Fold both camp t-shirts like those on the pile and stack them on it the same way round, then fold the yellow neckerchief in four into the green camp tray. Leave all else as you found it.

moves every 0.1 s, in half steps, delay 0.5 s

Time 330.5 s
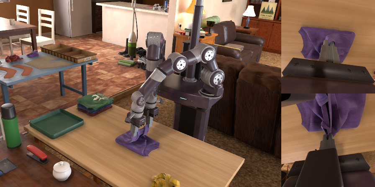C524 R524707594500600500423500564004e524581603 L502709570491599506424489564004e554604585

hold
hold
hold
hold
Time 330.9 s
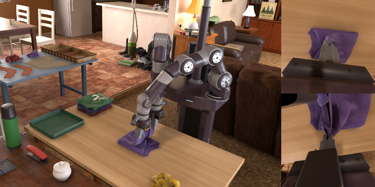C524 R528707590500600500423500564004e530581599 L506709566491599506424489564004e560604581

hold
hold
Le512516503
Re498500497 Le522530509
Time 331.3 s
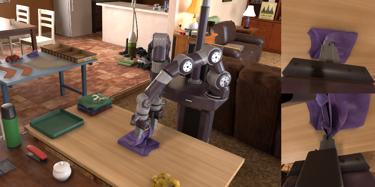C524 R528707590500600500423500564004e530581599 L507709566491599506424489564004e559604580

hold
hold
hold
hold
